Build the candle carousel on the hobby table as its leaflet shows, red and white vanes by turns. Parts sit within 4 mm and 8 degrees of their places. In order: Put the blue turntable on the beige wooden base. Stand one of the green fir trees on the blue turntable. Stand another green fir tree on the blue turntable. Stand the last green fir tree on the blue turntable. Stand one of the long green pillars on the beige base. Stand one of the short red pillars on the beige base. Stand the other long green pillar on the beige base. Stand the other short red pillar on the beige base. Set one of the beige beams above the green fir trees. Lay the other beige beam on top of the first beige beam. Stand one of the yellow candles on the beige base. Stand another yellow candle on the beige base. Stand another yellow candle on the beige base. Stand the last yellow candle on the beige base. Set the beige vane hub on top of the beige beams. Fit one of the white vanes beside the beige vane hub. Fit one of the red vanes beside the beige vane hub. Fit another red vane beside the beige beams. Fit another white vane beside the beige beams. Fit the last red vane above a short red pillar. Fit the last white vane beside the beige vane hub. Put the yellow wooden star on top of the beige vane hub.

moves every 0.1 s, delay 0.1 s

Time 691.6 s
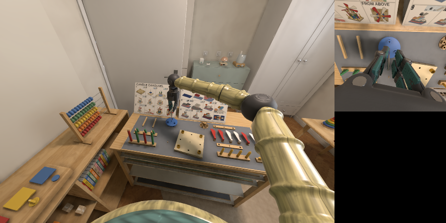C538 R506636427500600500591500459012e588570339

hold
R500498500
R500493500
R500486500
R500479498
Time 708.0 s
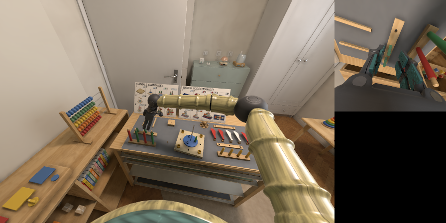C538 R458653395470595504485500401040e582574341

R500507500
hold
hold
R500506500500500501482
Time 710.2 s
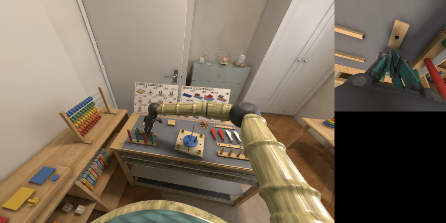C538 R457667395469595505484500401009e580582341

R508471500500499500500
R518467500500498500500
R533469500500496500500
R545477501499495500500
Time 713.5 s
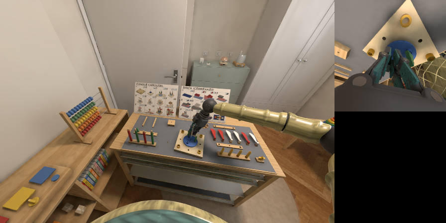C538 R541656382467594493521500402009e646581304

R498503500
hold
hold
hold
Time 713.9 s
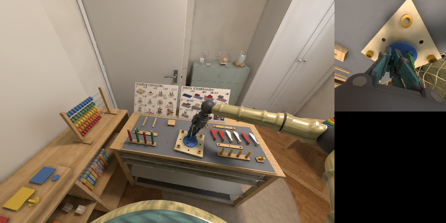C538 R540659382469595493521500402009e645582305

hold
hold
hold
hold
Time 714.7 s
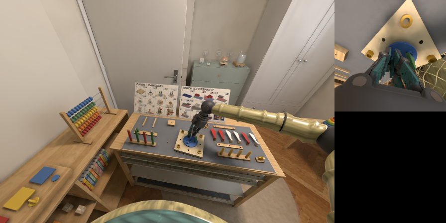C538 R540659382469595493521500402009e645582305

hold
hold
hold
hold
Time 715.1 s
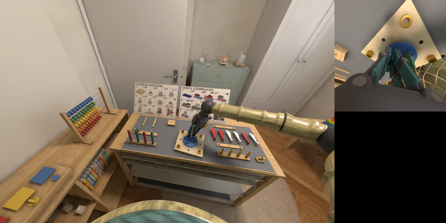C538 R540659382469595493521500402009e645582305

hold
hold
hold
hold
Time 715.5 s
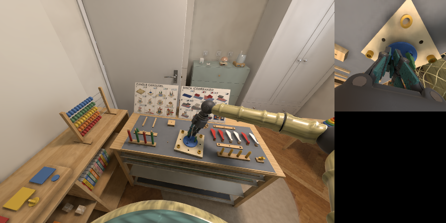C538 R540659382469595493521500402009e645582305

hold
hold
R500500500500500500510
R500500500500500500507
hold
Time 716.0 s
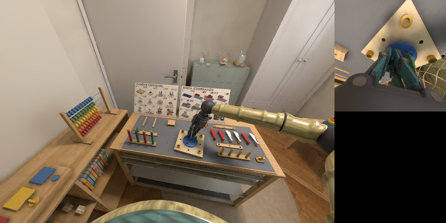C538 R540659382469595493521500402009e645582305

hold
R499497500
R499489500
R500478500
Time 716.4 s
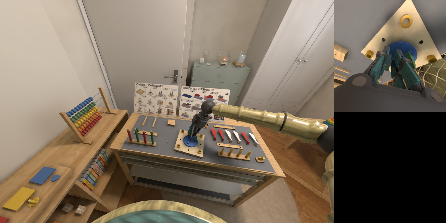C538 R540658382469595493521500402016e645581305

R500464499
R500454499
R499448500
R499448500499500500524
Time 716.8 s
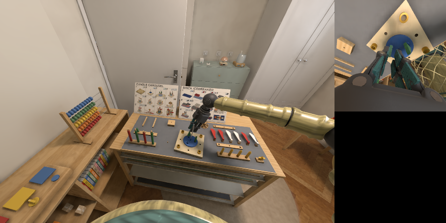C538 R540644382469595493521500402016e646574304

R499449500e498478498
R497453500e497481499
R489461502e493484504
R479470504
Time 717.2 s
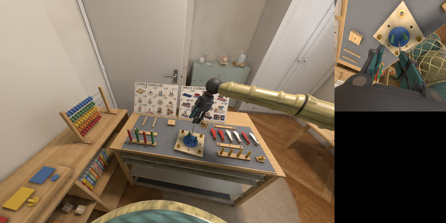C538 R540622382469595493521499402040e645563303

R466484505
R456495507500501500500
R451505508500502500500
R451511509501503500500
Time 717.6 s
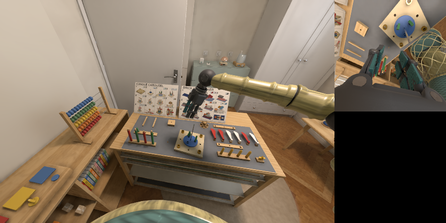C538 R527614384469595493520499402040e636559310

R451516508501505500500
R451518508500506500500
R450520508500506500500
R450520509501507500500
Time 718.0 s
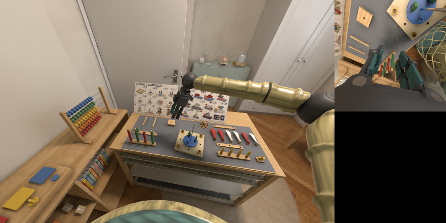C538 R505620388469595494514499401040e622559321

R451520508501508501500e465508521
R452520508501508501500e464509520
R452521508501507500500e462508519
R452520508501507500500
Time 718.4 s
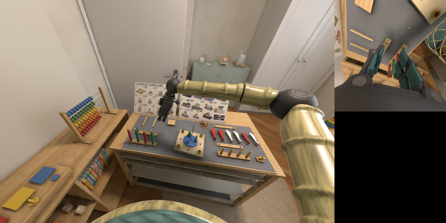C538 R484628391469595498503499400040e605561331

R451520508501508500500
R452521508501508500500
R453523508500507501500
R455525508500506501500
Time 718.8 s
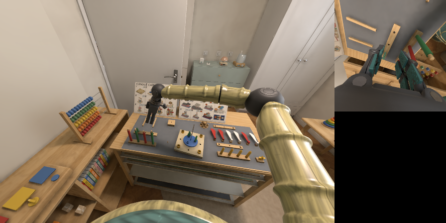C538 R463637394470595502493500400040e586564338

R460526507501505500500
R467527506501504500500
R476526504
R485524503501502500500
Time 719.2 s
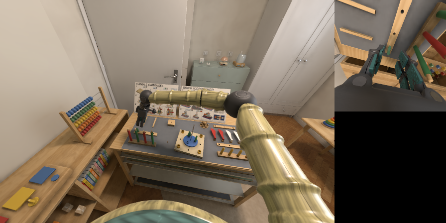C538 R445648397470595504485499401040e569570343

R494519502
R498513500
hold
hold
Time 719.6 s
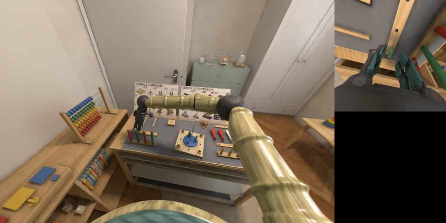C538 R441657398470595505484500401040e564574344

hold
R500500500
R500502500500500500482
R500507500
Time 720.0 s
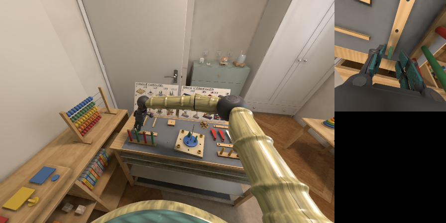C538 R441657398470595505484500401040e565574344

R500512500500499501500
R500516500
R501517500
R500515500
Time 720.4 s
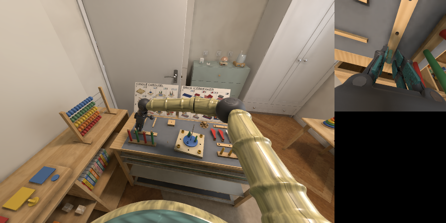C538 R441662398469595505485500401022e564578344

R500512500
R500508500
R500505500
hold
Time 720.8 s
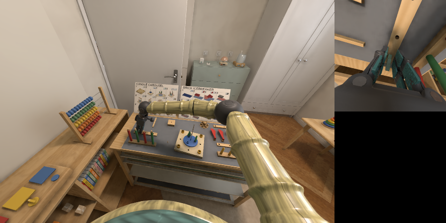C538 R441667398469595505485500401022e564581344

hold
R500499500500500500478
hold
R500500500
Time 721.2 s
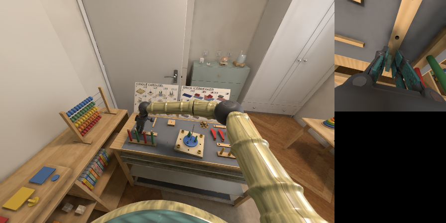C538 R441667398469595505485500401011e564581344

hold
R500498500
R500492500
R500484500
R500472499500501500500
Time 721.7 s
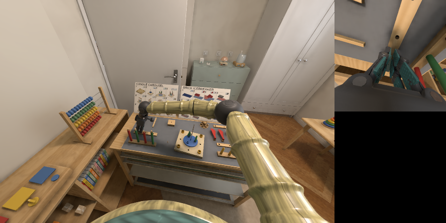C538 R441666398469595505485500401009e564580344

R500461499500503500500
R502453498500504500500
R506452496500505500500
R516458491499506500500
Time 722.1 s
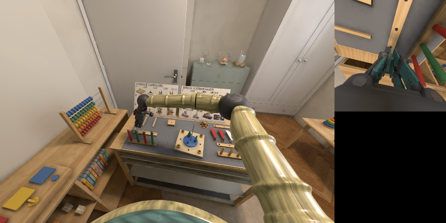C538 R441651398469595506481500402009e566571343

R526467485499506500500
R537477479499507500500
R544487475499509500500
R546495474499510500500
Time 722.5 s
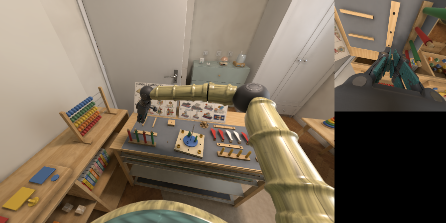C538 R452636392470595509471500404009e579559339

R547500474499510500500
R547503473498510500500
R548504473498510500500
R548505474498510500500
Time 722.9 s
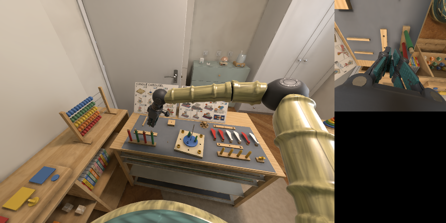C538 R472634381471595513457499410009e599551331

R549506476499510500500
R549506477499510500500
R550506479499510500500
R551505482499510500500e543499469
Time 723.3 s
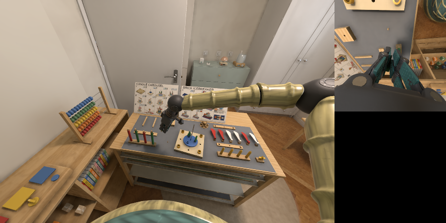C538 R493637370472595517444498417009e618548321

R552505485498509500500e541502468
R552505491499508500500e538504468
R552506495499508499500e536505468
R548511498499506499500
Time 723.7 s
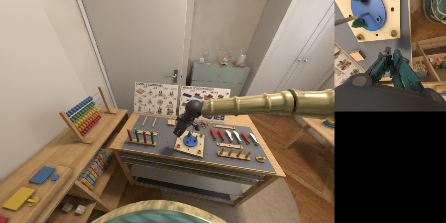C538 R516638364474595519433497426009e636548307

R540516500500505500500
R528521501500504500500
R516523500
R507519500
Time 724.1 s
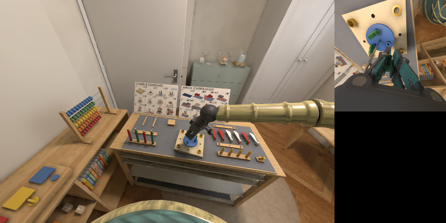C538 R533644364475595521427496432009e648552296

R502512500
R501506500500501500500
R500502500
R499500500
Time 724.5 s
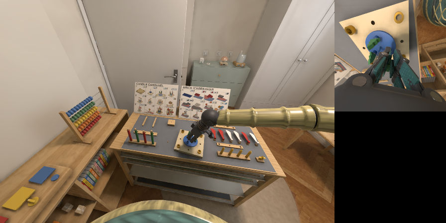C538 R535650364476595521427496432009e649555296

hold
hold
hold
R500503501
R500506501
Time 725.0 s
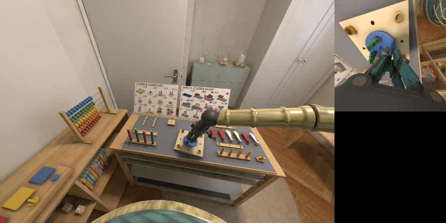C538 R535651364476595521426496432009e648555297

R500508500
R500509499
R499509500
R499508500
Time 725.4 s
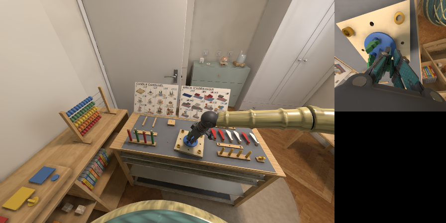C538 R535654364476595521426496433009e648556297

R498507499501500498500
R498507499503500497500
R498504500
hold
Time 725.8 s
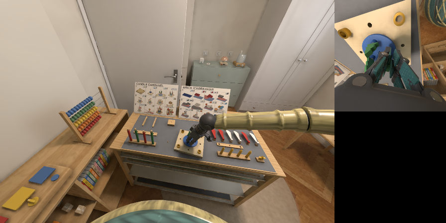C538 R535657363478595523426499432009e647557299

hold
hold
hold
hold
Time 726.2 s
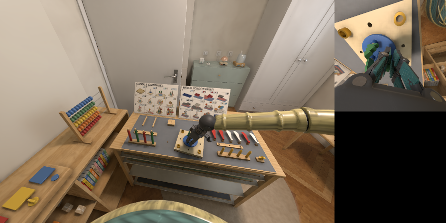C538 R535658363478595523426500432009e647557299

hold
hold
hold
hold
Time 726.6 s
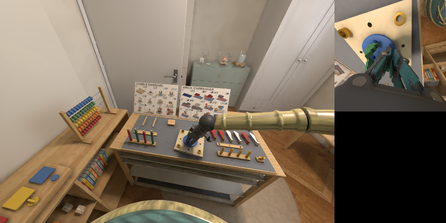C538 R535658363479595523426500432009e647557299

hold
hold
hold
hold
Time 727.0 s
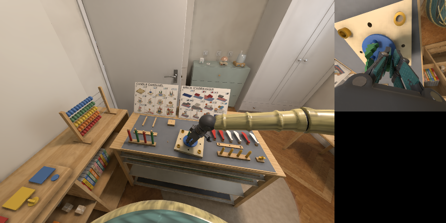C538 R535658363479595523426500432009e647557299

hold
hold
hold
hold
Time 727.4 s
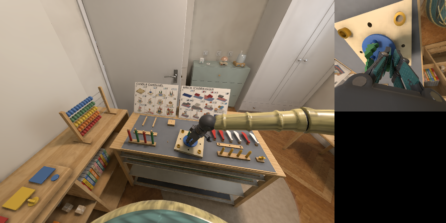C538 R535658363479595523426500432009e647557299

hold
hold
hold
hold
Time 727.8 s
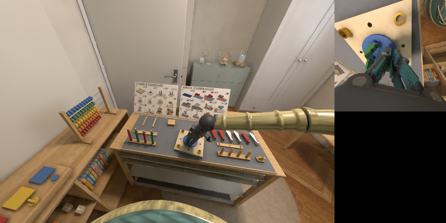C538 R535658363479595523426500432009e647557299

hold
hold
hold
hold
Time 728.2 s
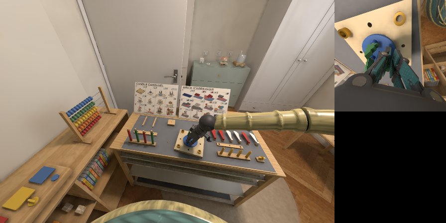C538 R535658363479595523426500432009e647557299

hold
hold
hold
hold
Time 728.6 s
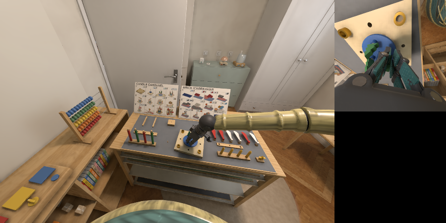C538 R535658363479595523426500432009e647557299

hold
hold
R500500500500500499510
R500500500500500499507
hold
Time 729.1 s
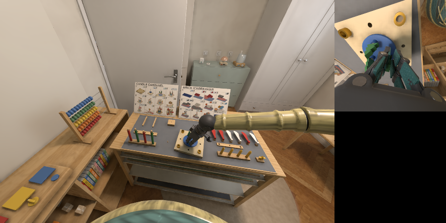C538 R535658363479595523426500432017e646557300

hold
R500498499
R499489499
R499477500e503491494
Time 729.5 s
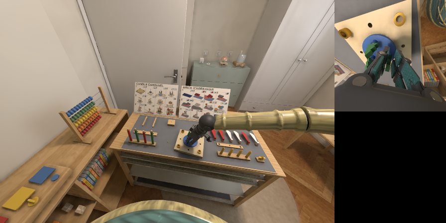C538 R535657363479595523426500432016e646557299

R500462500e504484490
R500452499500500500526
R499446499
R498446500
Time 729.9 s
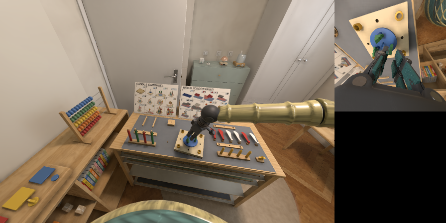C538 R535640363479595524426501432028e648550295

R498448500
R495452500e498480492
R485461501
R474472503499499500500
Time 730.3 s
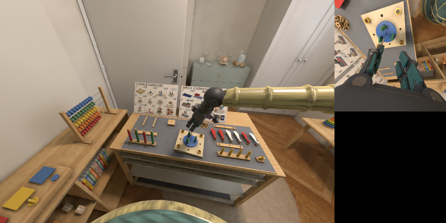C538 R533618363479595524426501433042e647539291

R460484505499493499500
R453494505498485498500
R454503504497472497500
R459507504497461496500e470519537
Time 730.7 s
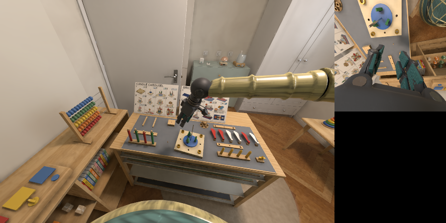C538 R516612365478596518438500421042e637533300

R465509503498457495500e471523535
R467509503499456494500e469520533
R469508502500456494500
R471509502501456494500
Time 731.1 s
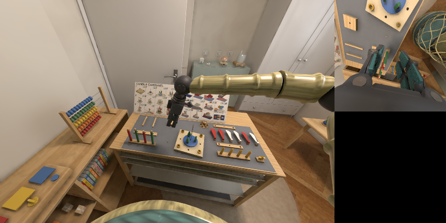C538 R501615366480598501498500400042e623541315

R472509502502456494500
R473510502503456494500
R472510503504456495500
R470511503504456495500
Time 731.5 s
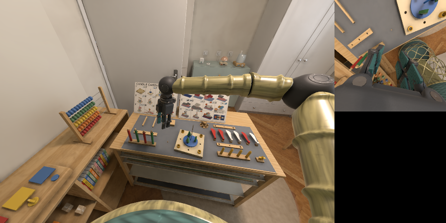C538 R489620367491599494560500420042e607546326

R468514503505457496500
R467516503506460497500
R472517503505468498500
R478518502503478499500
